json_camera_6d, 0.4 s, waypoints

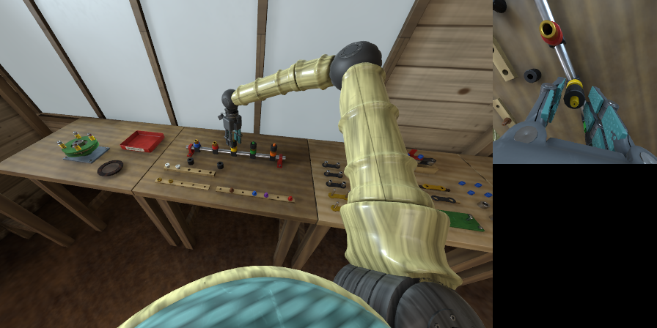R -69 -125 935, 0 73 68, 75 -45 49, 44. Head -22 43. Camera 666, 0 -73 -69
{"arm": {"position": [-0.069, -0.125, 0.935], "rotation": [-0.666, -0.511, 0.543, 0.746, -0.454, 0.487], "gripper": 0.044}, "head": [-0.389, 0.755]}

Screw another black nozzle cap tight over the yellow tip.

{"arm": {"position": [-0.069, -0.124, 0.935], "rotation": [-1.000, 0.000, -0.011, -0.008, -0.683, 0.730], "gripper": 0.044}, "head": [-0.389, 0.755]}
